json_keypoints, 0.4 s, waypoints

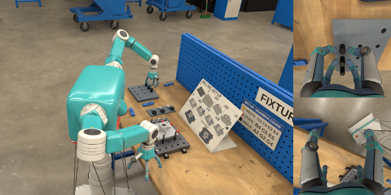R 289 -357 166, -1 0 -100, -17 98 0, 126, tips 0 -73 123, 72 0 123, 0 72 123, -72 0 123. L 293 570 77, 0 0 -100, -30 -95 0, 36, tips 0 25 122, 25 0 122, 0 -24 122, -25 0 122. Base. Camera 287 -1224 1079, -1 85 -53, 100 5 6
{"right": {"points": [290.1, -357.2, 285.9, 301.7, -429.2, 165.8, 276.2, -285.3, 166.1], "thumb": [0.0, -72.6, 123.2], "index": [72.4, 0.0, 123.3], "middle": [0.0, 72.4, 123.3], "ring": [-72.4, 0.0, 123.3]}, "left": {"points": [293.4, 570.2, 196.5, 284.9, 543.3, 76.6, 301.6, 596.9, 76.5], "thumb": [0.0, 25.2, 122.5], "index": [24.9, 0.0, 122.2], "middle": [0.0, -24.3, 122.4], "ring": [-24.7, 0.0, 122.3]}, "base": [0.0, 0.0, 0.000]}

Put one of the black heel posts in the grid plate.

{"right": {"points": [289.2, -357.6, 285.2, 301.4, -429.4, 165.1, 276.6, -285.4, 165.4], "thumb": [0.0, -72.5, 123.2], "index": [72.3, 0.0, 123.3], "middle": [0.0, 72.3, 123.3]}, "left": {"points": [293.3, 569.0, 193.3, 285.3, 543.9, 73.2, 301.3, 594.9, 73.4], "thumb": [0.0, 22.7, 123.1], "index": [21.7, 0.0, 123.4], "middle": [0.0, -22.4, 123.2], "ring": [-21.9, 0.0, 123.1]}, "base": [-0.1, 0.1, 0.001]}
